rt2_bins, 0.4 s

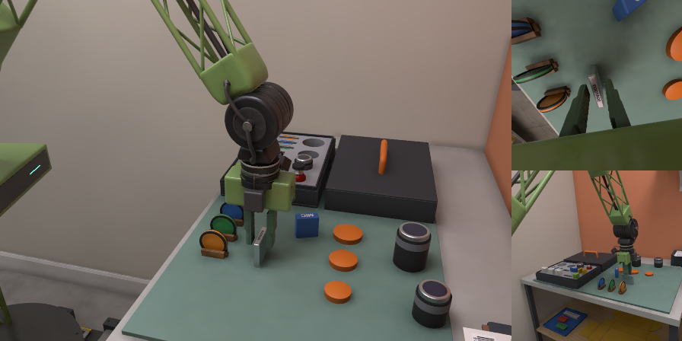R 797 -223 861, 0 0 -100, 98 -21 0, 26. Base. Camera 834 -883 1332, -6 90 -44, 100 6 -1

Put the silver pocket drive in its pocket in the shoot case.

0 128 128 122 128 128 128 191 128 128 128
